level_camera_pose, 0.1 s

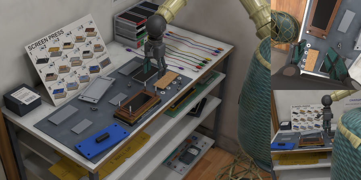R 82 972 1465, 0 100 -1, -81 0 59, 68. Base. Camera 1107, 0 59 81, 100 0 0
R520743616500600499419500559068 B500500500

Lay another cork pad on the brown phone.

R527748626500600500418500558068
